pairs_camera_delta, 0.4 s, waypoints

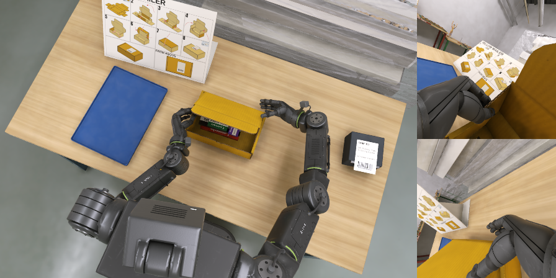R 194 -108 1334, -99 1 12, 10 -56 82, 81, tips 12 -10 103, 18 90 104, 4 89 105, -10 90 102, -23 85 87. L -55 -98 1307, 67 -59 46, 72 67 -19, 0, tips 12 -29 104, 17 -42 106, 3 -42 104, -10 -44 102, -23 -44 91. Base. Camera 2165, 1 -28 -96

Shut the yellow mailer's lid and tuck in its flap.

R: position x=-17 y=+1 z=+1 rotation rx=-0.3 ry=+0.0 rz=+0.1 thumb thumb_x=+0 thumb_y=+1 thumb_z=+0 index index_x=+0 index_y=+0 index_z=+0 middle middle_x=+0 middle_y=+0 middle_z=+0 ring ring_x=+0 ring_y=+0 ring_z=+0 little little_x=-1 little_y=+3 little_z=-2 | L: position x=+2 y=+1 z=+1 rotation rx=-0.2 ry=+0.0 rz=+0.3 grip=-1 thumb thumb_x=+1 thumb_y=-12 thumb_z=-4 index index_x=+0 index_y=+10 index_z=-4 middle middle_x=+1 middle_y=+4 middle_z=-2 ring ring_x=-1 ring_y=+0 ring_z=+0 little little_x=+0 little_y=+0 little_z=+1 | base forward=+0 left=+0 turn_left=+0.0
